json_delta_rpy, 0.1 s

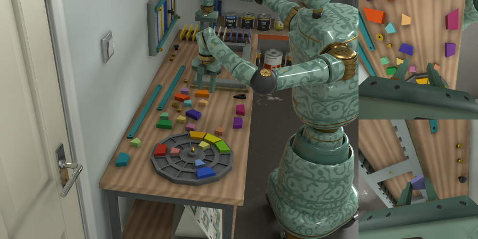R 489 -512 152, 0 -2 -100, 92 -38 1, 32. L 578 86 150, 0 -1 -100, -78 63 -1, 47. Base. Camera 827 1634 973, -8 -85 -53, -100 9 -1

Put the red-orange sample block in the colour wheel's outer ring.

{"right": {"grip": 0.17}, "base": {"forward": 9.0, "left": 14.9, "turn_left": -1.5}}
